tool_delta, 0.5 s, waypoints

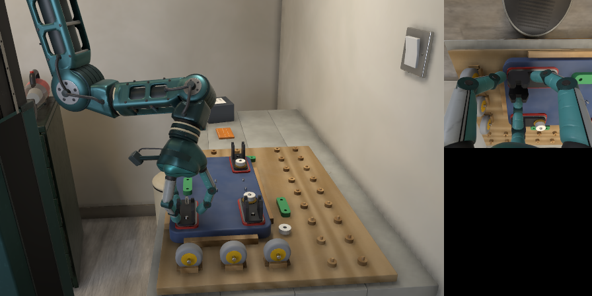R -85 438 696, -1 100 1, 45 0 89, 48, tips 0 -32 152, 29 17 152, -28 16 152. Base. Camera 1323, -1 40 92, 100 1 0

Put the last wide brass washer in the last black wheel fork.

R500501486500499499502t500499500i500500500m498501500 B500500500
